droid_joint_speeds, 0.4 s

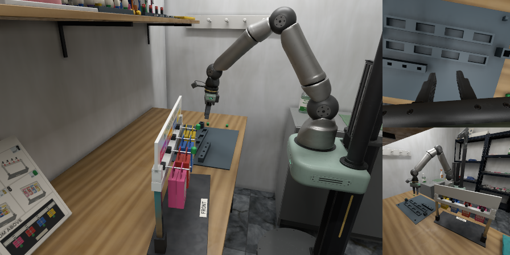R joints 6 26 -9 108 11 40 -37, 540 -103 148, 13 3 -99, 25 -97 0, 36. Torso joints 518. Base. Camera 302 1076 573, 24 -89 -38, -96 -27 1

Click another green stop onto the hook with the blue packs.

[0.46, 0.32, 0.05, -0.29, 0.12, 0.01, -0.51, 0.67, 0.003, 0.000, 0.000, 0.000]
